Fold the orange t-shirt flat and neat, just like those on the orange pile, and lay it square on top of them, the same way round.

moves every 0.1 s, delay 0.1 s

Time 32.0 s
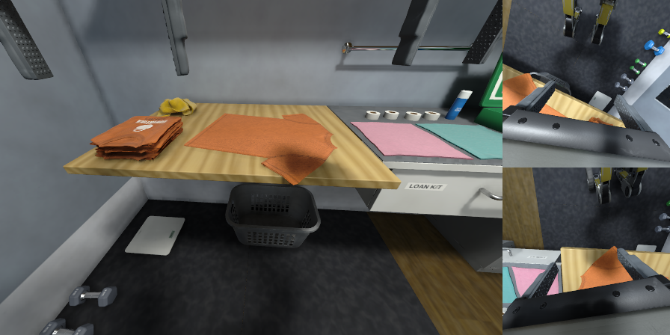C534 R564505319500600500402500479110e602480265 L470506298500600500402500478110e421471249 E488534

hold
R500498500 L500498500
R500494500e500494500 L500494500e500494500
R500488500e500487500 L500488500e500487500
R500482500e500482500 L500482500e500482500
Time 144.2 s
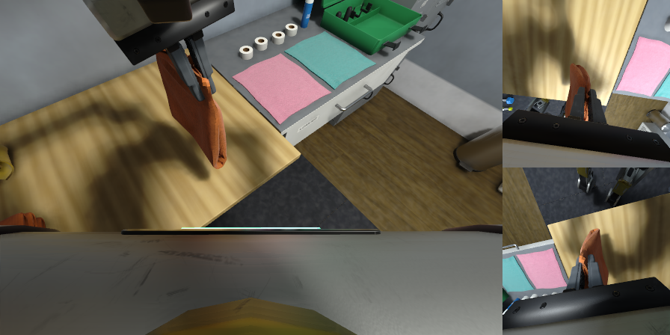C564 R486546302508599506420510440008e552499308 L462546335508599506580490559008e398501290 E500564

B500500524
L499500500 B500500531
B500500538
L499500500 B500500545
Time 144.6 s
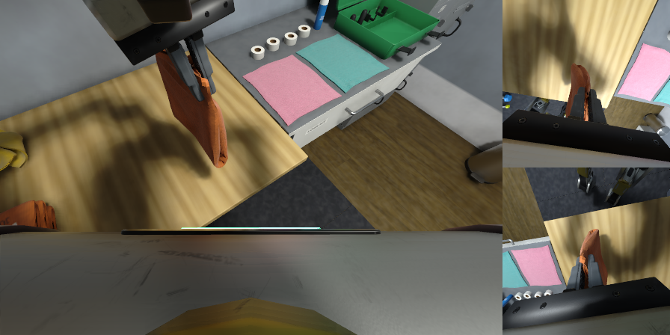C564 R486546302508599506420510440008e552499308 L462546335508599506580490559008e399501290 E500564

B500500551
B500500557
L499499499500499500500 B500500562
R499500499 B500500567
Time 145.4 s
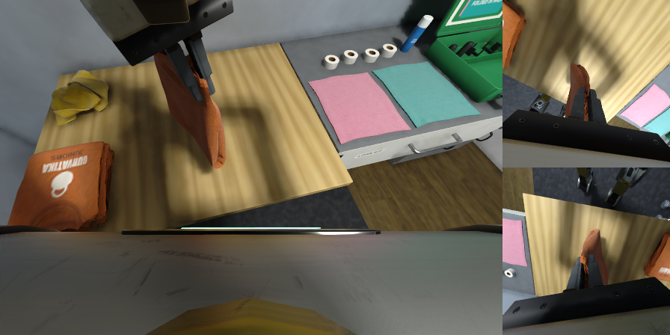C564 R486546302509599506420511441008e552499307 L461546335508599506579489560008e398501290 E500564

R500500500500499500500 B500500581
B500500583
B500500583
B500500582
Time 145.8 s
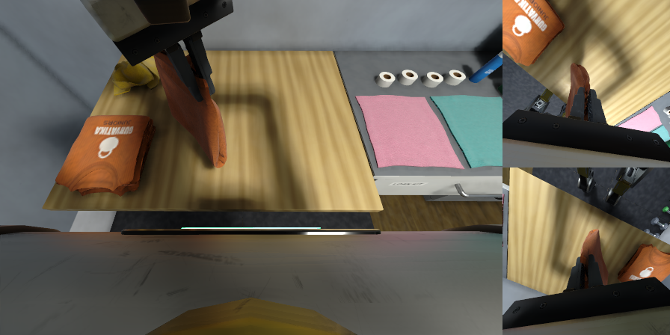C564 R486546302509599506421511440008e552499307 L461546335508599506579489560008e398501290 E500564

B500500581
B500500580
B500500577
B500500573
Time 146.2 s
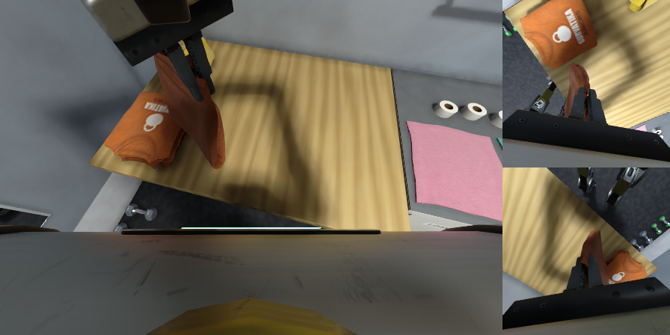C564 R486546302509599506421511440008e552499307 L461546335508599506579489560008e398501290 E500564

B500500569
B500500565
B500500560
B500500554
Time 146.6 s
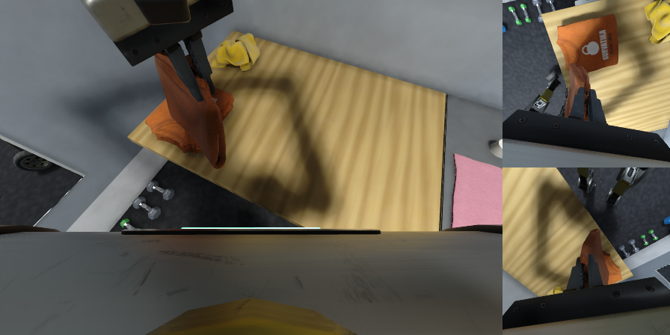C564 R486546302509599506421511440008e552499308 L461546335508599506579489560008e398501290 E500564

B500500548
R501500500 B500500542
B500500535
B500500528
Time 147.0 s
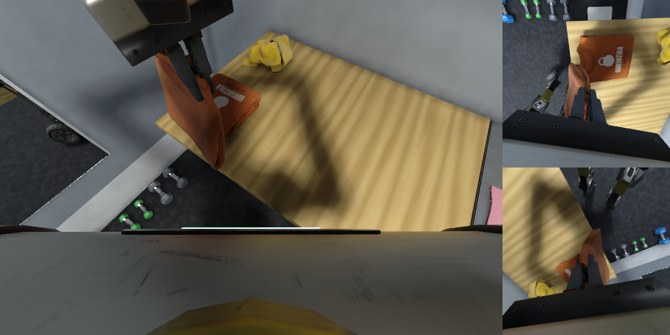C564 R486546302509599506421511440008e552499308 L461546335508599507579489560008e399501290 E500564

L501500501 B500500521
B500500513
R501500500 L501500500 B500500505
L501500500
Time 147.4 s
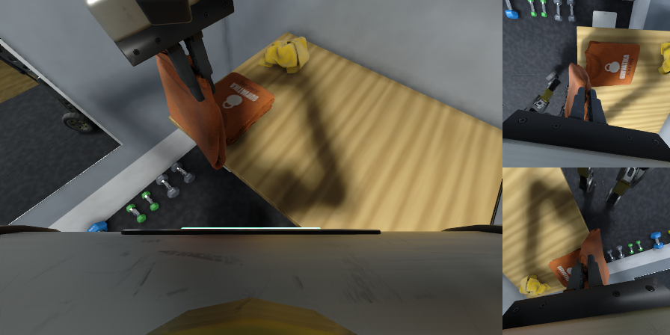C564 R486546302509599506421511440008e552499308 L462546335508599506579489560008e399501290 E500564

hold
hold
R500500500500500500500
hold
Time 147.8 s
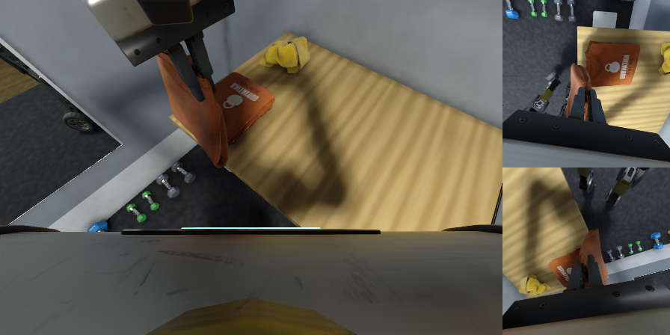C564 R486546302508599506421511440008e553499308 L462546335508599506579489560008e399501290 E500564

hold
hold
hold
hold
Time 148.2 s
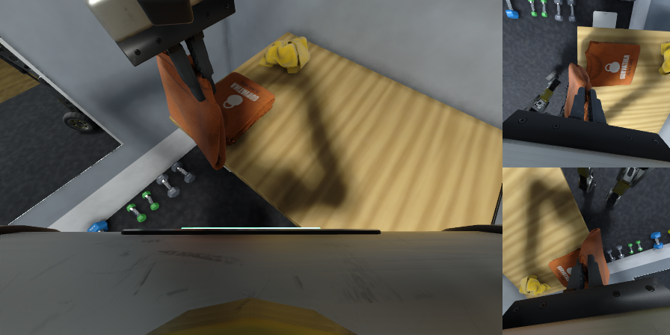C564 R486546302508599506420511441008e553499308 L462546335508599506579490560008e399501290 E500564

hold
hold
hold
R502499506500499499500 L501500505
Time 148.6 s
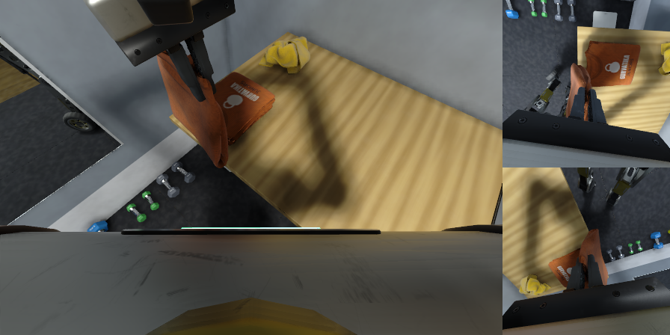C564 R486546302508599506420511441008e553499308 L462546335508599506579490560008e399501290 E500564

R504499512501498499500 L502499511501499499500
R505500517501498499500e505494498 L503499516501498498500
R506499520502498498500e505489496 L504499519502498498500
R508498523502497497500e504492497 L505499521502497497500
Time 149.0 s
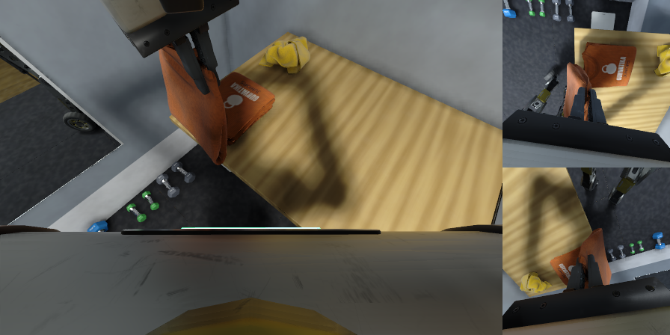C564 R487546307510599507422512439008e554498307 L462545339510599507578488561008e400502292 E500564

R509499526502497497500e504498499 L506500523503497497500
R510500530503497497500 L507500527503497497500
R512500532504496496500 L508499529503497496500
R513499533504496496500 L510499530504496496500
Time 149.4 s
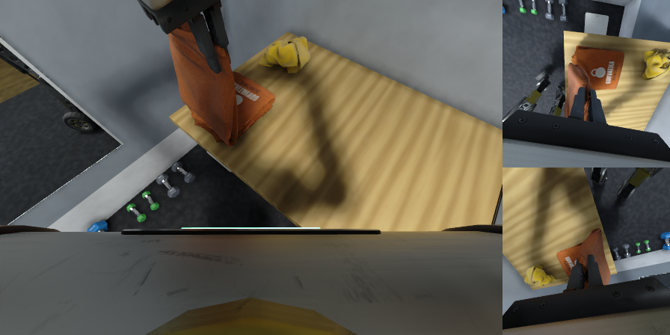C564 R491545318514598511424518437008e556496307 L465545349513598511575482563008e405502295 E500564

R515499534504496495500 L511500531505496496500
R517500534505497495500 L513500531505497495500e515501510
R519500535506497495500 L515500532506497494500e516501510
R520501535507496494500 L517500532507496494500
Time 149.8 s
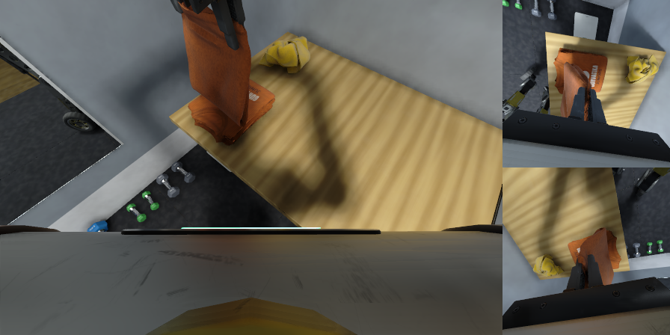C564 R498545333519596518429526434008e557497307 L470545363519596518571474566008e411504300 E500564

R521501536507496493500 L518501533507496493500
R522501536507497493500 L519502533507497493500
R522502534507497493500e503498499 L519502532508497493500
R521502532508497493500 L519502529508497493500
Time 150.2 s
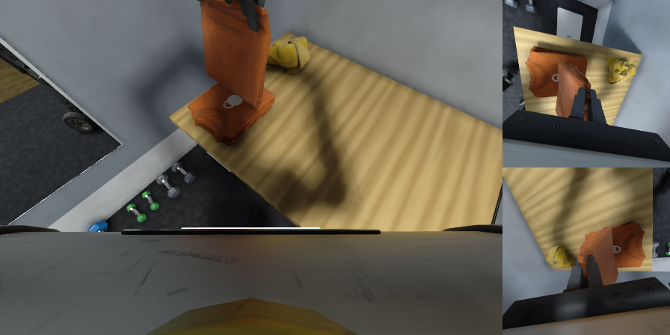C564 R508546351528591529437541434008e560498307 L479546379529591529563459566008e422508306 E500564

R520502529507498494500 L518502527507498494500
R518503525506498495500 L516502524506498495500
R516503522505499495500 L515503522506499495500e515503505
R514503519505499496500 L513504519505499496500e515504505
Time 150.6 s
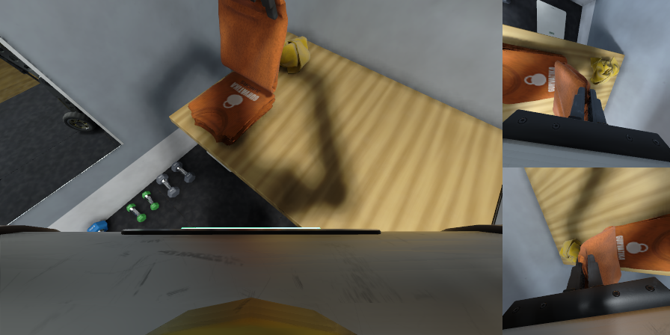C564 R517547363535585539443552437008e561499307 L487547390535585538557448563008e429510309 E500564

R512504516504499496500 L512504516504499497500
R511506514504500497500 L511505513503499497500
R509506513503500497500 L509505512503500497500
R508505510502499498500 L507505510503500498500
